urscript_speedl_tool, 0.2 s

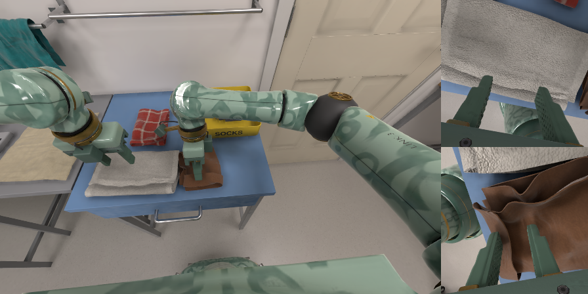R -64 443 223, 2 94 -34, -9 34 94, 30. L -258 367 217, 0 100 8, 100 -1 9, 50. Base. Head -5 55. Camera 1281, 0 82 57, 100 0 0

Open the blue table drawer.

speedl(in_tool([-0.006, 0.009, -0.055, -0.20, -0.02, 0.01]), a=5) # right
rq_move(185) # right
speedl(in_tool([0.000, 0.000, 0.000, 0.00, 0.00, 0.00]), a=5) # left
rq_move(139) # left
set_base([0.000, 0.000, 0.00])
set_head([0.00, 0.00])
